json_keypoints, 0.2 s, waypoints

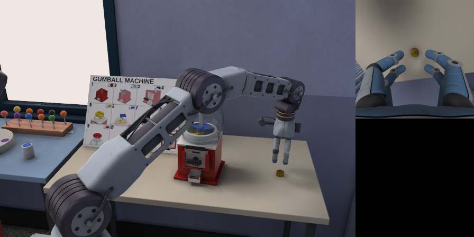R 844 -515 81, 0 0 -100, 99 -14 0, 44, tips 18 -30 147, 18 30 147, -18 30 146, -18 -30 147. Base. Camera -308 -373 728, 89 18 -41, 19 -98 -1
{"arm": {"points": [844.3, -515.1, 201.2, 812.8, -510.7, 81.2, 876.1, -519.7, 81.2], "thumb": [18.4, -29.9, 146.5], "index": [18.4, 30.0, 146.5], "middle": [-18.4, 29.7, 146.4], "ring": [-18.4, -30.0, 146.7]}, "base": [0.0, 0.0, 0.000]}

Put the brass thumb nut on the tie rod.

{"arm": {"points": [844.9, -522.9, 178.3, 812.5, -520.2, 58.4, 876.4, -525.7, 58.1], "thumb": [18.4, -29.8, 146.5], "index": [18.4, 30.3, 146.9], "middle": [-18.4, 30.0, 146.8], "ring": [-18.4, -30.3, 146.9]}, "base": [0.0, 0.1, 0.000]}
